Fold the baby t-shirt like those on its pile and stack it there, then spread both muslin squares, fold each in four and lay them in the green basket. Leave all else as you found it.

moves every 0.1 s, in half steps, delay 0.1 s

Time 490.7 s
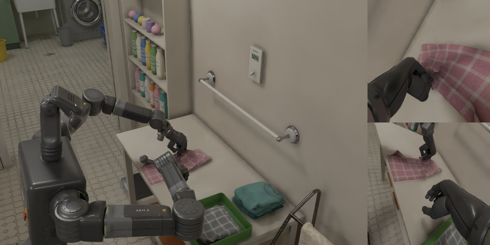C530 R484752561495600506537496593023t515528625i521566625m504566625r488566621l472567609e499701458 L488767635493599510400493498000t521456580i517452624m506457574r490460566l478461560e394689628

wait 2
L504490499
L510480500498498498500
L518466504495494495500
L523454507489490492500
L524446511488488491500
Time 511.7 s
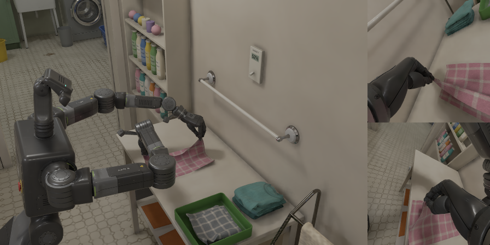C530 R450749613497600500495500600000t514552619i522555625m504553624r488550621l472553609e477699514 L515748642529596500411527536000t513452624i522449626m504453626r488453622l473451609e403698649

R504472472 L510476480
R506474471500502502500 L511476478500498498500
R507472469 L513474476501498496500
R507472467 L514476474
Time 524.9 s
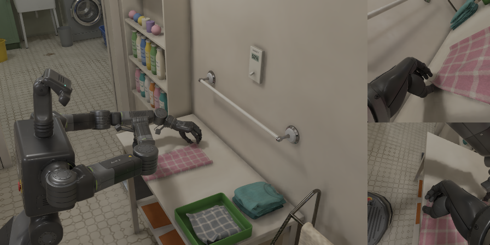C530 R438766626490594469498531595020t515529625i521564626m504564625r488565621l472567609e460706541 L509766662552586494421550535023t515474624i521436625m504435625r488435621l473433609e395723649

R495488503510506500500 L484488507500500502500t500504501
R500484500513508499500t500499500 L485482503500498508500t500502501
R501480496513508497500 L488474498501496513500t500498500
R504476493513510497500 L486470497501494513500t500495500
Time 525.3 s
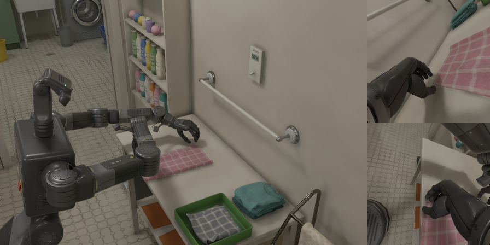C530 R438764627490597476503524597021t515529625i521565626m504565625r488566621l472567609e462706539 L506764663548587495419547535027t515477625i521435625m504435625r488434622l473432609e392722651

R504474491513510499500 L485466493501496513500t500495500e489458522
R507470487513510499500 L483460492501496515500
R515472475513510499500e528484463 L482460490499496514500
R530476453511514496500 L479468483499496514500
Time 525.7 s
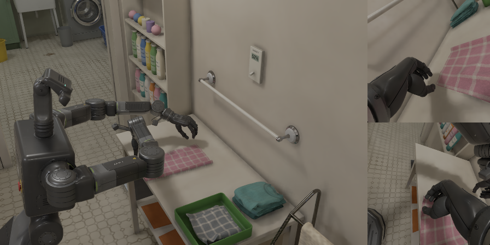C530 R440758625490599487511514598022t515528625i521565626m504565625r488566621l472567609e468703532 L502757662539592497413538532022t515472625i521435625m504435625r488434622l473432609e388711657

R542482437509516496500 L477476481499494516500
R542484433509516498500 L478478479497494516500
R542484433509516498500 L475478481497494516500
R540482435509516498500e528492426 L475480481499496516500
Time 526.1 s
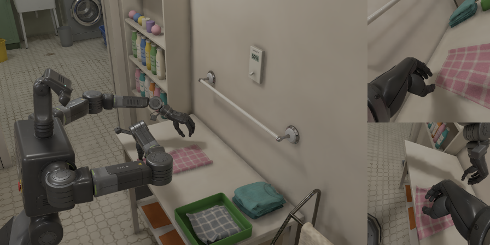C530 R449755612491599495523507597022t515528625i521565626m504565625r488566621l472567609e476701516 L497753659528596497408528528022t515472625i521435625m504435625r488434622l473432609e386703660

R540482435509516496500e524490425 L475478481499496516500
R542484433509516496500e520494424 L477478481497494516500
R533488448507514497500 L481482484497496514500
R516492473
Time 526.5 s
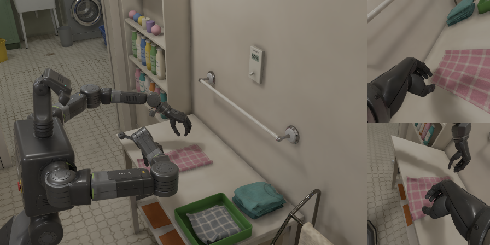C530 R457752601493600502533500595022t515528625i521565626m504565625r488566621l472567609e480700504 L493750656519598496405519524022t515472625i521435625m504435625r488434622l473432609e384698661

hold
hold
hold
R504502499500496498500t500502500i500499500r500498500l500499500 L519500469502506502500t500497500i500502500m500502500r500502500l500502500
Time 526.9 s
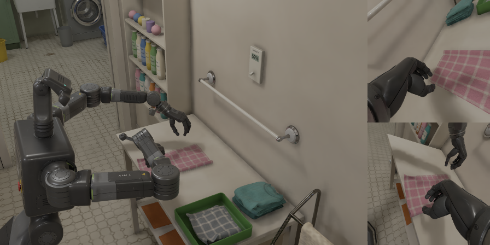C530 R458752599493600502534500594022t515528625i521565626m504565625r488566621l472567609e481700500 L492749655517598496405518524022t515472625i521435625m504435625r488434622l473432609e384697661

R510508500501492496500t500503500i500497500m500497500l500497500 L538504445503510505500t500494499m500501500r500504500l500504500
R512512500501492496500t500505499m500499500r500497500 L547508432503514507500t500498500m500502500r500502500l500502500
R512512500503492496500t501510497i500495498m500497499r500496500l500496500 L546508436503514507500t500497499i500502500r500505500l500505500e563502462
R508510500503492496500t500501500i500499500m500499500 L539510441503514507500t501488496i500507498m501503499e560502459
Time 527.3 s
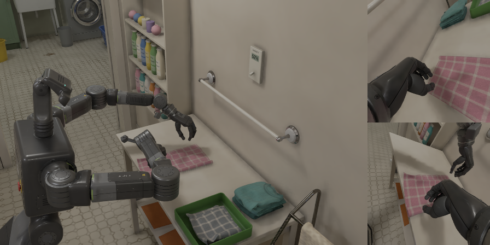C530 R460754600496600503530499596015t515533624i521562626m504563625r488563621l472565609e481701500 L500751645513599496406514532016t515468624i521437625m504437625r488437622l472435609e392697657

R508512500501492496500t500505499i500497500m500498500r500496500l500497500 L537510442503514505500t500496500i500505500m500504500r500504500l500504500e556506458
R506510501503492496500t499497501i500500501r500498500 L535512442503512505500t500500501m500504500
R504512499503490496500t500502501i500496500m500495500r500497500l501497500 L533518441503510505500t499503502i500502501m500504501r500503500l500502500
R506510499503490496500t500501501 L532520443501510504500t500501500i500501500m501500500l500502500
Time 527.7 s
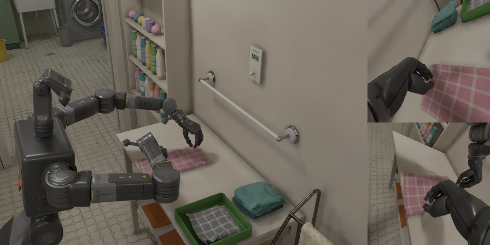C530 R462757600498600504523496597010t515535624i521559626m504560625r488558622l472561609e481703499 L508755632508600497409509541007t515464624i521442625m504442625r488442622l472440609e406699646

R504510499501492496500t500504500i500495500m500495500r500495500l500495500 L530520445502510502500t501491497i500505498m500502499r500505500l500505500
R502512500501492496500t500505500i500495500m500495500r500495500l500495500 L522520455502510502500t500499500i500502500m500502500r500502500l500503500
R500512500501492496500t500505500i500495500m500495500r500495500l500495500 L514518470502510502500t500499501i500503500m500504500r500505500l500505500
R498512500t500504500i500496500m500495500 L507518485502506502500t499501502i500502501m500504501r500503500
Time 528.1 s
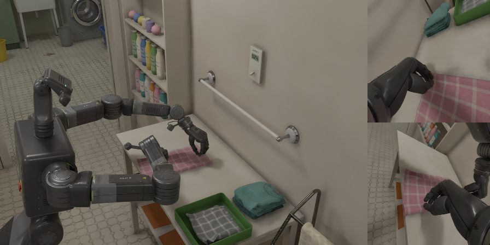C530 R463759600500600505517495598000t515540624i521554626m504554625r488553622l472556609e481703499 L513759624506600497412506547001t515460623i521445625m504443625r488446622l472444609e412702640

R498512498t501508497i499494498m500497499r500498500l500498500 L501514494t500498501i500504500m500505500
R498512498t502519492i499488495m501495497 L496512499t500496500m500504500
R498512500t502521491i499487495m501495498 L496512499t501491497i500505498m500503499
R498510500t502511496i499492497m500498499 L498510500t502479492i499511496m500505498
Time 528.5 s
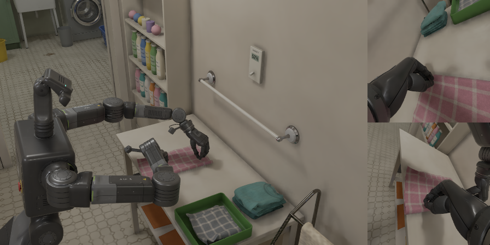C530 R463763600501600505516495599000t515545623i522552626m504550624r488551622l472553609e480706498 L514763623505600497413505549000t515459624i521448625m504449625r488449622l472447609e415704636

R498510498t501501500i498496499m500500501 L498508498t503478490i499513495m500505497
R501508496t500501500i499497499 L499506496t502488495i499508497m500503498
R501508494 L500506492t501498500i499504499m500501500
R502506490t500502499i500497499 L502504490t501500500i498503499m500500501
